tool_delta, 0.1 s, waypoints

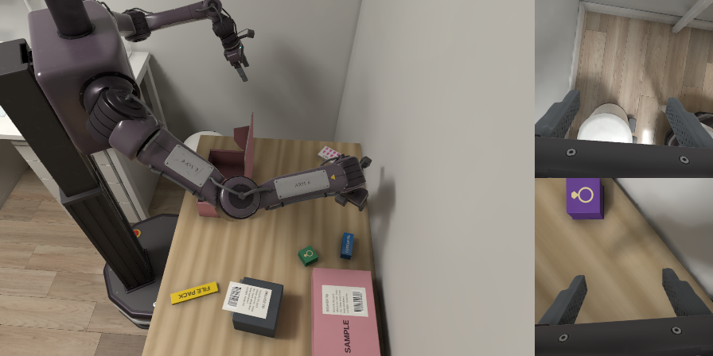R 259 949 668, 24 93 29, 78 -1 -63, 81. L -91 918 1304, 36 93 0, -1 0 -100, 92. Base. Camera 1014, 0 78 62, 100 0 0

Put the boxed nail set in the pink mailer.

R550461520496524508500 L500500499500500499500 B500500500
